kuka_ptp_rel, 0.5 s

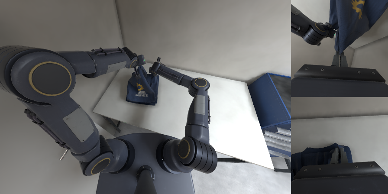R joints 16 82 61 64 -119 61 -111, 739 -95 934, 62 -7 -78, -18 -98 -5, 6. L joints -44 28 -25 99 -33 19 -125, 582 43 1158, 69 -18 -70, -4 96 -28, 3. Torso joints 588. Base. Head 0 57. Camera 44 0 1588, 54 0 -84, 0 -100 0

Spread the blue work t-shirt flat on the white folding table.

R: PTP_REL {A1 3.32, A2 -5.92, A3 3.26, A4 7.98, A5 1.93, A6 3.64, A7 4.52}
R: GRIP(6.8)
L: PTP_REL {A1 -2.09, A2 -2.68, A3 -1.08, A4 -1.08, A5 0.51, A6 3.81, A7 3.07}
L: GRIP(5.1)
